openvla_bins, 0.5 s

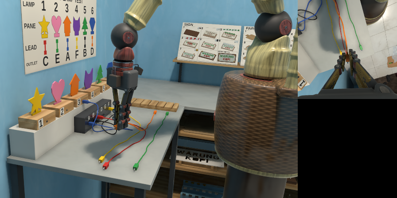R -96 77 935, -8 96 27, 83 21 -52, 12. Base. Camera 471, 6 -96 -27

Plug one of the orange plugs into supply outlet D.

113 92 209 123 193 146 0 128 128 128
